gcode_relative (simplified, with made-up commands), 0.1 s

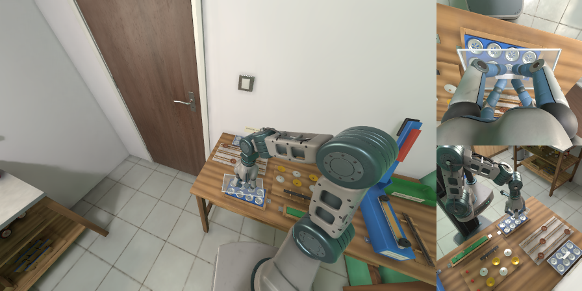R 421 110 89, 0 0 -100, 71 70 0, 21, tips 0 -20 156, 20 0 156, 0 19 156, -20 0 156. Base. Camera 21 175 717, 71 11 -70, 15 -99 0

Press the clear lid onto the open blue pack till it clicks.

G91 G1 X-2.1 Y-5.0 Z-6.2 A0.1 B0.1 C-2.9 S5.7
